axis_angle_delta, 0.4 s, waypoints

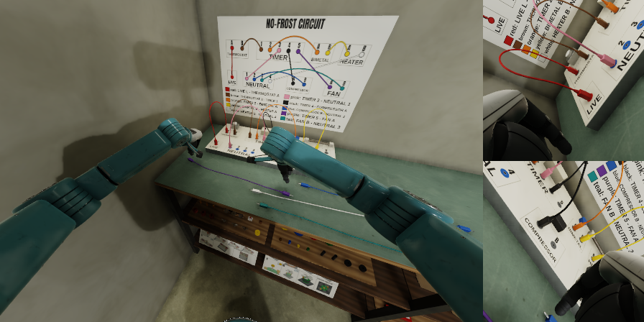R 561 -122 99, -11 -27 -96, 95 -31 -2, 13, tips 15 27 124, 16 67 125, 6 43 74. L 675 263 103, 23 27 -93, -96 20 -18, 14, tips 15 -27 125, 15 -67 126, 7 -43 74. Base. Camera 147 8 524, 74 7 -66, 10 -100 0

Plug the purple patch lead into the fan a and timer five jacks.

right position: -0.6 -0.3 -1.5; rotation: -0.95 0.30 -0.03 15.5; gripper: 1.4; thumb: 0.0 0.0 0.0; index: 0.0 -0.1 0.0; middle: 0.0 0.0 0.0
left position: 2.4 2.8 -1.6; rotation: 0.90 0.00 -0.43 17.7; gripper: 1.4; thumb: 0.0 0.0 0.0; index: 0.0 0.0 0.0; middle: 0.0 0.0 0.0
base: 0.0 0.0 0.0
